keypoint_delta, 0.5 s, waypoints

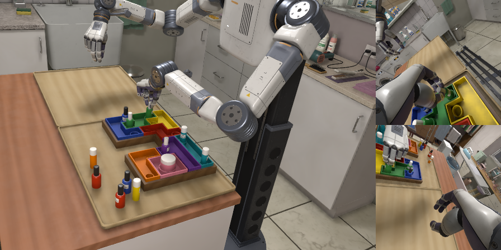R -299 517 1393, 0 100 0, -14 0 -99, 28, tips 15 25 124, 24 69 125, 6 69 125, -10 40 66, -21 39 60. L -69 615 1219, -5 99 13, 48 14 -86, 6, tips 15 -35 124, 23 -57 125, 6 -56 125, -10 -42 56, -22 -42 51. Base. Camera 715, 6 49 87, 99 -12 0

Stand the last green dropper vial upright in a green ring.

R500500500500500505499500496t500500500i500500500m500500500r500500500l500500500 L489509520511498481517504470t501488496i498508497m500506497r500500500l500500500
